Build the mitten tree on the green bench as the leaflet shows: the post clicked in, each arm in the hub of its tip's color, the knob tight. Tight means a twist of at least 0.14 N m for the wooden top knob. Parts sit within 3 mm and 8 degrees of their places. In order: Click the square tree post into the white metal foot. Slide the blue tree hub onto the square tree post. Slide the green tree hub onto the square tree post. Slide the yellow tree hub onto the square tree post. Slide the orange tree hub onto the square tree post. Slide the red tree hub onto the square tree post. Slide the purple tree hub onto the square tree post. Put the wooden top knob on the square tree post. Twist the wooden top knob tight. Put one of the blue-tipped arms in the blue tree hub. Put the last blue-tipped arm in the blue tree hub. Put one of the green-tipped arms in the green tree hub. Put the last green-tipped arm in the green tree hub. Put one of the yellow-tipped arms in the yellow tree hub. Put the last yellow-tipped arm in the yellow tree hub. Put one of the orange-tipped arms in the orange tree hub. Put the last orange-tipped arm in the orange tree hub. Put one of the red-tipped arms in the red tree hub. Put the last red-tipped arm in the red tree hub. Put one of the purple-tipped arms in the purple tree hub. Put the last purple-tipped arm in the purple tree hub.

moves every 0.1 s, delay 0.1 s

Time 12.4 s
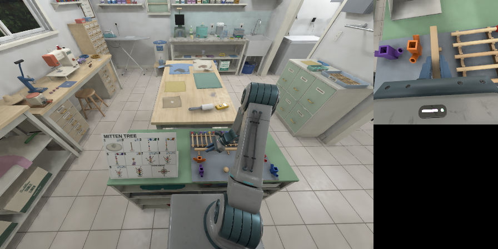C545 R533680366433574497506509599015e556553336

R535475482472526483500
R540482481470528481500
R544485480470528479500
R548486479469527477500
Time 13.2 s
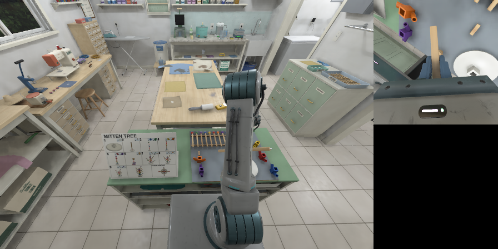C545 R570664351472589463584541536015e536551337

R553496482471520471500
R547502484475517473500
R538506487480513477500
R524510492487507484500
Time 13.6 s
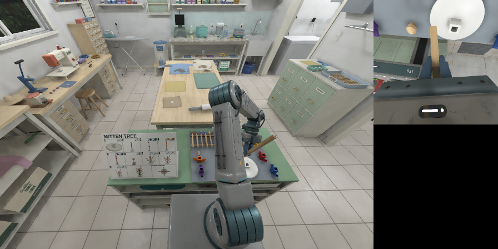C545 R588663344489578438599515502015e533564346

R512510496493503492500
R504507498
hold
hold
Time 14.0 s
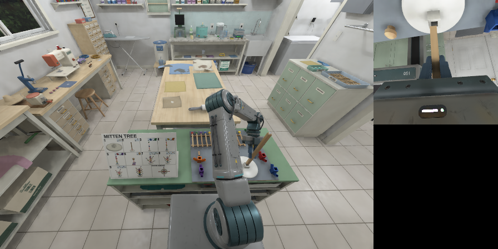C545 R595666342496571429600500494015e533575352

hold
R501501500
R502503500500501500500
R502505500
R501505500501501499500
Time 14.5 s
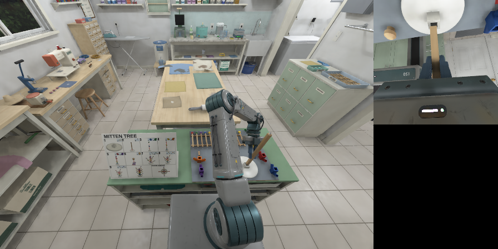C545 R596667342495571429600500494015e533575352

R500504499
R500503499
R500504500
R500504501
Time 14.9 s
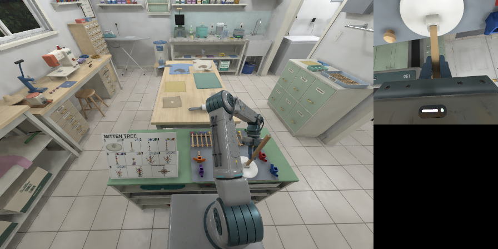C545 R596669342495571430600499493015e534576353

R500505501
R500506500
R500506500
R500506500
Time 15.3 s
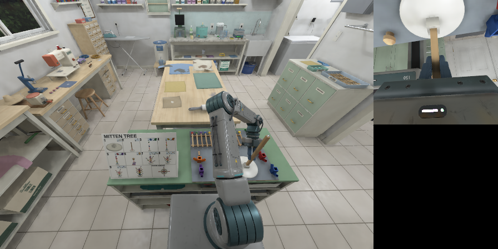C545 R596671342495571430600499493015e534578353

R501506501
R501506501
R500505500
R500505500
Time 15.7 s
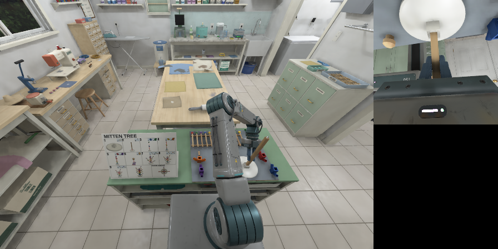C545 R596674342495571430600500492015e535580354

R500506501500500500500
R500506501
R500506500
hold
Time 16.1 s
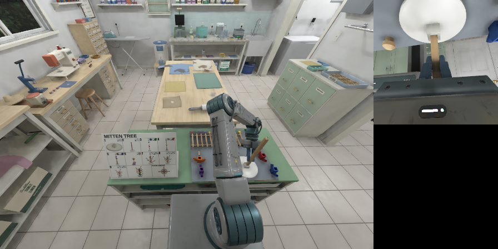C545 R596675342495571430600500492015e535581355

R501500501500500500500
hold
hold
hold
hold
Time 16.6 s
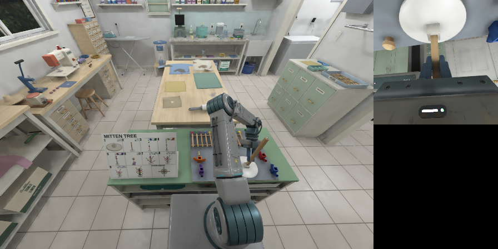C545 R596675342495571429600500492015e535581355

hold
R500500501501500500519
hold
R500500500
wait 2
R500497503
